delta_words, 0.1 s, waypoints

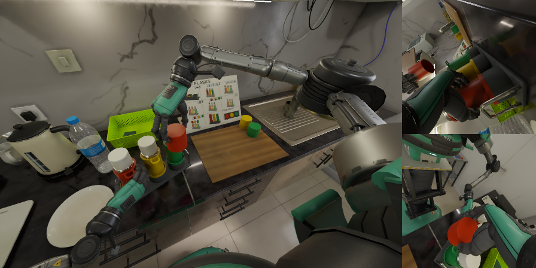R -77 269 311, 1 100 0, -64 1 -77, 61, tips 16 8 124, 24 84 126, 6 84 125, -10 43 56, -22 41 51. L -252 446 262, -49 17 85, -87 -1 -50, 61, tips 15 -8 124, 21 -84 125, 4 -85 125, -12 -85 121, -27 -84 109. Base. Head -23 40. Camera 553, 1 67 74, 100 -1 0

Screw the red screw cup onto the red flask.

R left 31 up 7 near 11 ccw 5 close 16t501519498i499491499m500491498r500500500l500500500 L away 1 tipright 1 close 16t502472496i500514499m500508499r501505500l500502500 B500500500 E499499
